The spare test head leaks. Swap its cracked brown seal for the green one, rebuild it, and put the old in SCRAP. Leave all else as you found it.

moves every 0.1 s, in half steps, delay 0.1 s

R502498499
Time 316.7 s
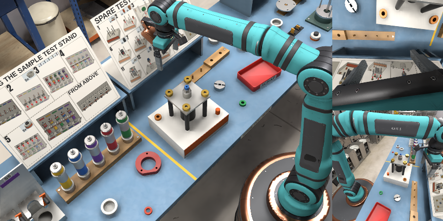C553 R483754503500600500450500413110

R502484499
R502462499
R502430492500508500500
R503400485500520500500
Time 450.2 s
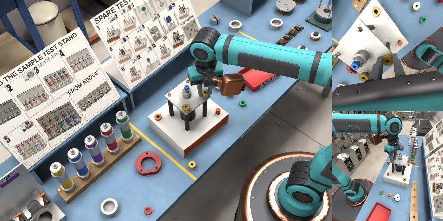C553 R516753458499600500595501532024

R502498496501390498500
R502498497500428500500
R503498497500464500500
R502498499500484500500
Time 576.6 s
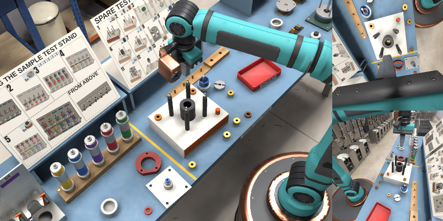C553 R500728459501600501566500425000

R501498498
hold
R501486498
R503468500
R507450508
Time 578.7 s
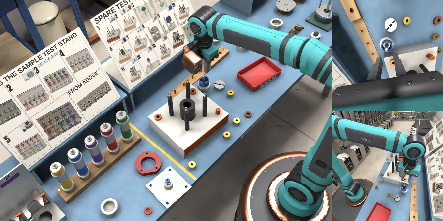C553 R517767499500600500566500425028

R503534503
hold
hold
hold
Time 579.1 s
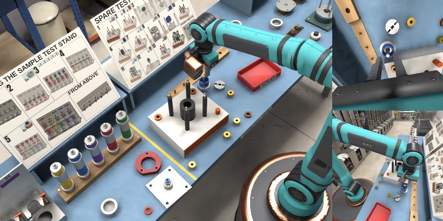C553 R518774501500600500566500425028

R501514498
R501528498
R501536498
R501532498
R501520498
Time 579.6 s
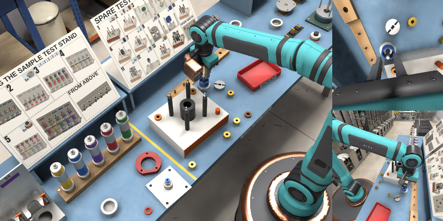C553 R518777501500600500566500425028

hold
hold
R503500497500500500472
hold
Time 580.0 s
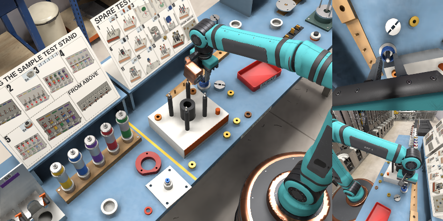C553 R518780501500600500566500425028

R501498498
hold
hold
hold
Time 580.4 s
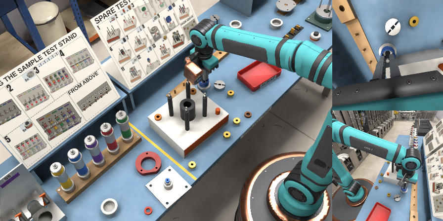C553 R518780500500600500566500425011

R501476498
R501452498
R501414498
R501382498
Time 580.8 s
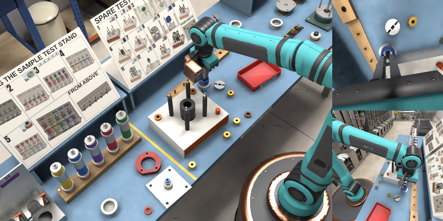C553 R518776500500600500566500425011

R501362498
R501354498
R500354494
R496356489
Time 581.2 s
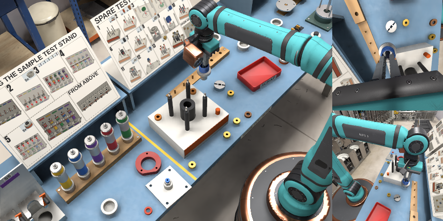C553 R518756500500600500566500425011

R489362470
R481372449
R468398420
R459424397
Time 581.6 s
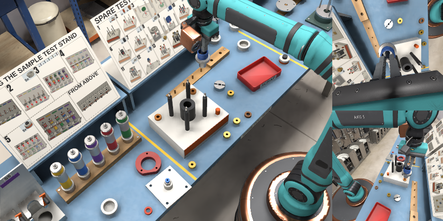C553 R516734495500600500566500425011

R452456379
R448476370
R447492368
R448500372499500502500
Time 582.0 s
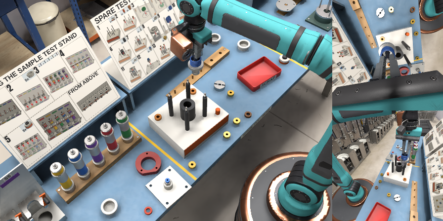C553 R508727477501600501566500425011

R457502393
R469502417
R481500449
hold
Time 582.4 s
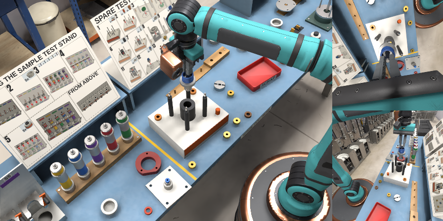C553 R501728460500600500566500425011

hold
hold
hold
R503518500
R501542498
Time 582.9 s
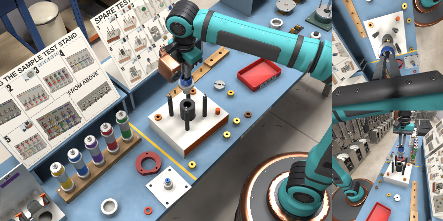C553 R500728458500600500566500425011

R501570498
R501584498
R503578500
R503562500
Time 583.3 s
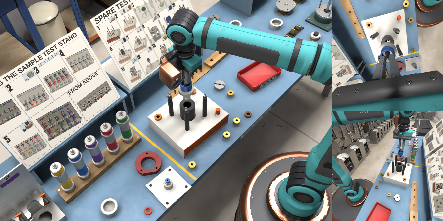C553 R500737458500600500566500425011

R503542500
R503532500
R503532500
R503538500
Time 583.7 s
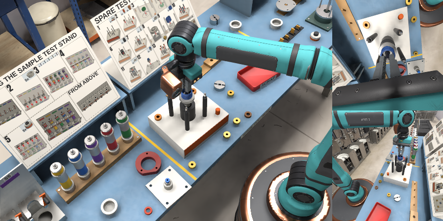C553 R500747458500600500566500425011

R501542498
R501542498
R501534498
R501526498
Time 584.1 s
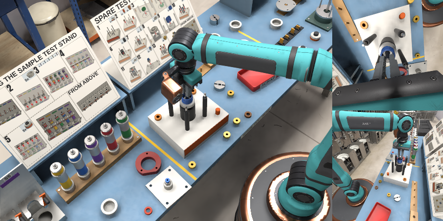C553 R500754458500600500566500425011

R503514500
hold
hold
hold
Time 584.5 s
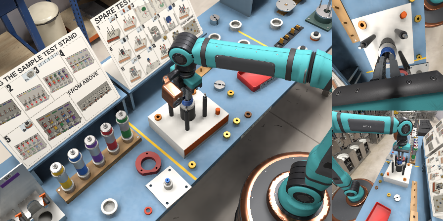C553 R500757458500600500566500425011

R501500499500500500517
hold
hold
hold
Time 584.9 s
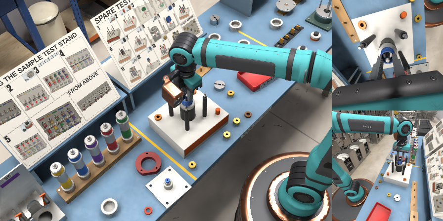C553 R500758458500600500566500425028

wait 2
R501478498
R501458496
R496438480
R490432460500500500520
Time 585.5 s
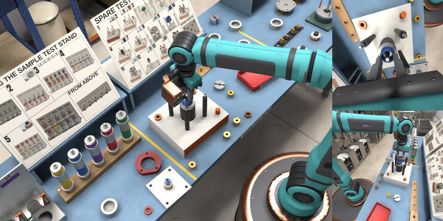C553 R500755458500600500566500425028

R481454427
R474484402
R468514385
R465530378
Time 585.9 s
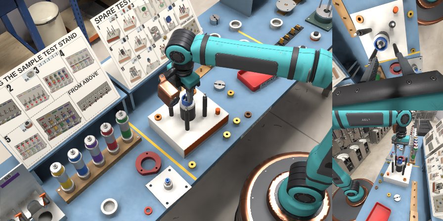C553 R497748449500600500566500425048

R464538374
R466542374
R465544374
R465544373
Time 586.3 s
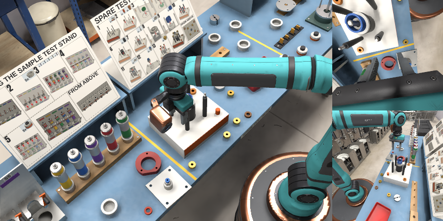C553 R491753429500600501566500425048

R464544375
R466546376
R468558383
R471574392
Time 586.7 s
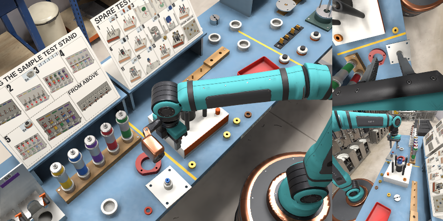C553 R485760409500600501566500425048

R477592413
R483604435
R491594460
R498576480
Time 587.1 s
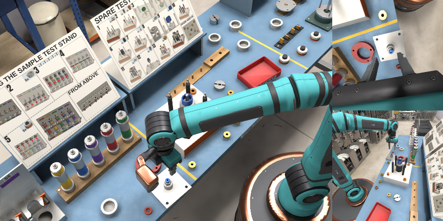C553 R481774394500600501566500425048

R501546493
hold
hold
hold
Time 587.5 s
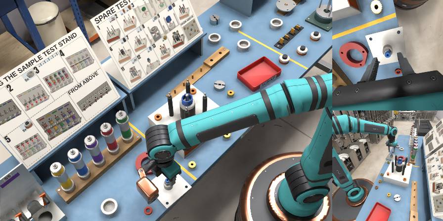C553 R480784392500600500566500425048

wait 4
R503496503
hold
hold
hold
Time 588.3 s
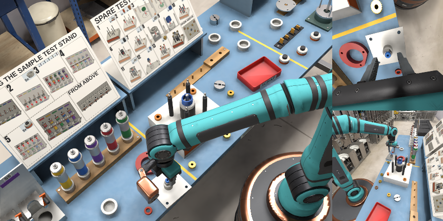C553 R480784392500600500566500425048

R503518500
R503540500
R503562500
R503572500
R503564500
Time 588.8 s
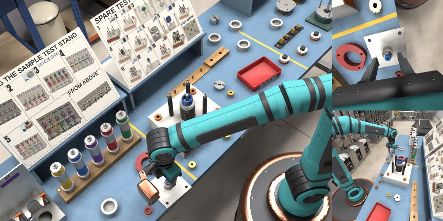C553 R480789392500600500566500425048

R503550500
R503530500
hold
hold
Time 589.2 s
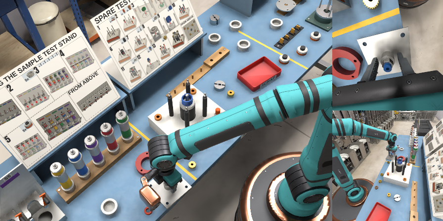C553 R480799392500600500566500425048

R502498501502500501460
R502496501502500501460
R502496501500500500462
hold
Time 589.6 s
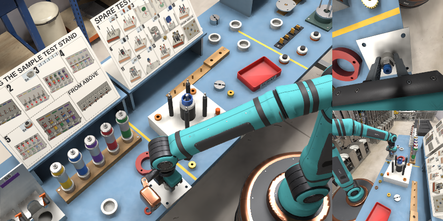C553 R480799392500600500566500425031

hold
hold
R503476500
R502452501
R502414501
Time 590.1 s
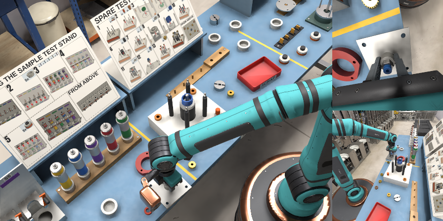C553 R480799392500600500566500425032

R502382501
R503364500
R504354501
R506354508
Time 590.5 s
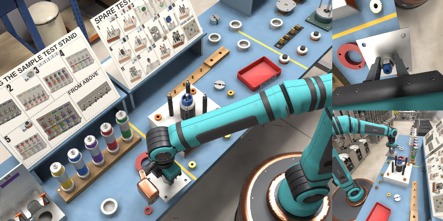C553 R480783392500600500566500425032

R508356518
R514366539
R520376560
R528398587
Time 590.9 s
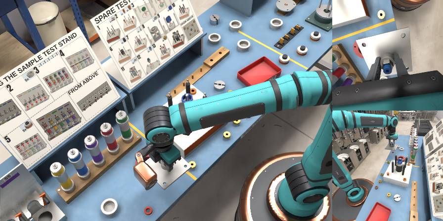C553 R481761394500600500566500425032

R534420607
R538450622
R543472632
R544488637
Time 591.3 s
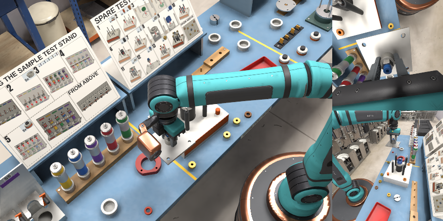C553 R486747409500600499566499425032

R544496638
R544498638
R543500638
R543502639
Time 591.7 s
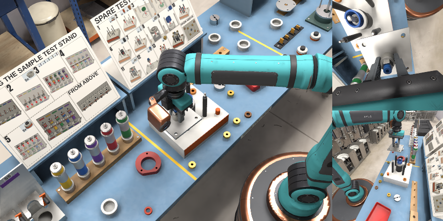C553 R492746431500600499566499425032

R541502632
R535502612
R528500584
R517500552
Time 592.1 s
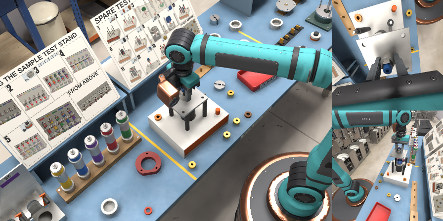C553 R498746452500600499566500425032

hold
hold
hold
hold
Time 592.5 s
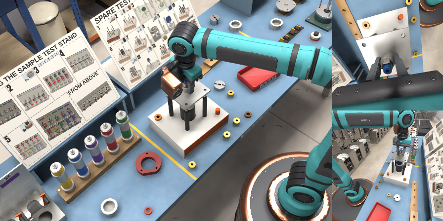C553 R500747458500600500566500425032

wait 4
R501496498
hold
hold
R501504498
R503512500
R503518500
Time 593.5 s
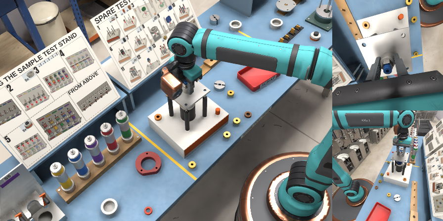C553 R500748458500600500566500425032

R503518500
R501522498
R501526498
R501524498
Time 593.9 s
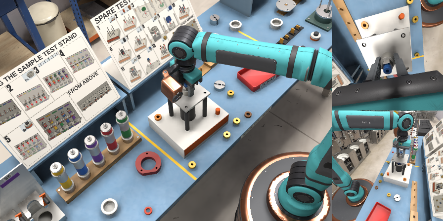C553 R500751458500600500566500425032

R503520500
R503512500
hold
hold
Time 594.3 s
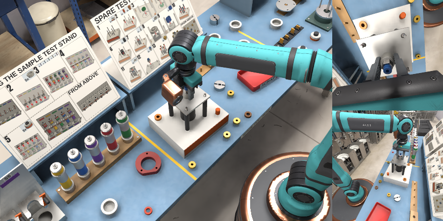C553 R500755458500600500566500425032

hold
R501500498500500500516
hold
hold
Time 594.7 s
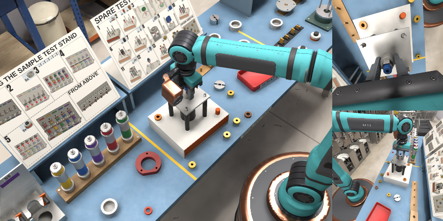C553 R500755458500600500566500425042

hold
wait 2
R503478500
R503452497
R502418488500496500500
